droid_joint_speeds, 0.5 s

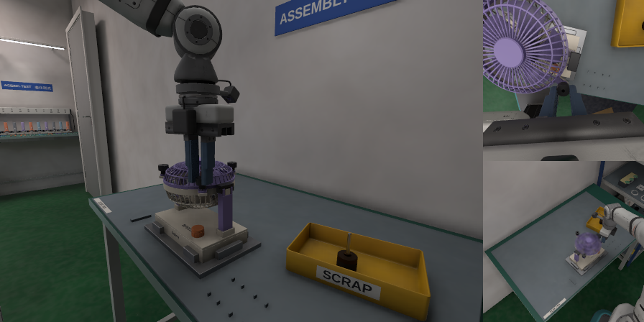R joints 43 13 107 0 60 -45, 398 -318 169, 0 0 -100, 4 -100 0, 19. Torso joints 372. Base. Camera 98 -593 275, 83 53 -19, 54 -84 1

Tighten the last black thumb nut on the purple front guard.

[0.01, 0.02, -0.03, 0.00, 0.01, -2.05, 0.69, 0.000, 0.000, 0.000, 0.000]
